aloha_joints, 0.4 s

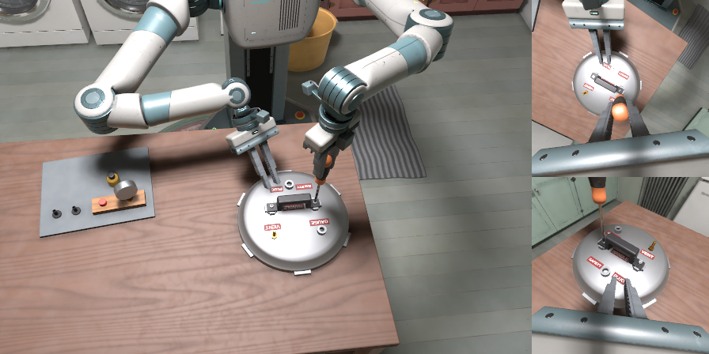R joints 78 44 -84 134 -136 79 70, 588 -116 59, 60 24 -76, 37 -93 0, 18. L joints 105 7 -86 67 -79 101 -86, 673 -16 224, 1 0 -100, -53 85 0, 29. Torso joints 573. Base. Camera 1210 -301 1109, -52 14 -85, 22 97 3
[1.826, 0.124, -1.494, 1.177, -1.384, 1.762, -1.505, 0.22, 1.357, 0.766, -1.464, 2.345, -2.375, 1.384, 1.225, 0.14, 0.573, 0.000, 0.000, 0.000]

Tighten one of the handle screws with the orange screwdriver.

[1.816, 0.122, -1.455, 1.167, -1.404, 1.787, -2.102, 0.15, 1.353, 0.765, -1.469, 2.338, -2.371, 1.382, 1.223, 0.14, 0.573, 0.000, 0.000, 0.000]
